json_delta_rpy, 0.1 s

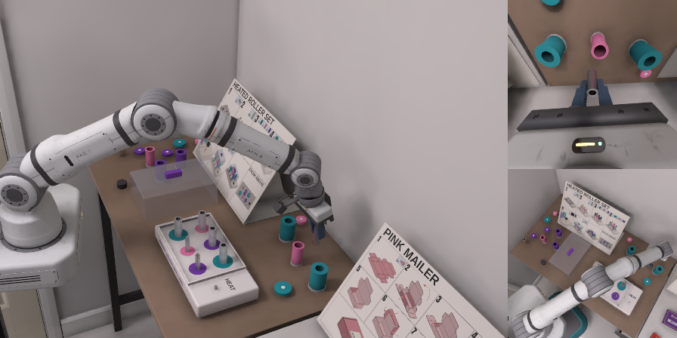R 793 -142 111, 27 8 -96, -30 95 0, 19. Base. Camera 349 -1252 1085, 19 81 -56, 98 -19 5

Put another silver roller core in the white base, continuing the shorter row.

{"arm": {"position": {"x": -23.0, "y": 2.8, "z": 7.7}, "rotation": {"roll": 0.1, "pitch": 0.1, "yaw": -0.2}, "grip": 0.00}}
